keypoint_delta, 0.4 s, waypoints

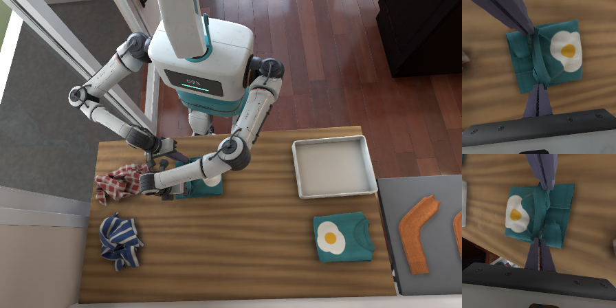R -281 1045 309, 44 90 -6, -90 44 -7, 4. L -270 1042 164, 20 98 4, 98 -20 3, 2. Base. Camera 1899, -7 95 30, 100 7 0

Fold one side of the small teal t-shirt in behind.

R488517499497502500505498501 L489518498495501499504499499 B500500500
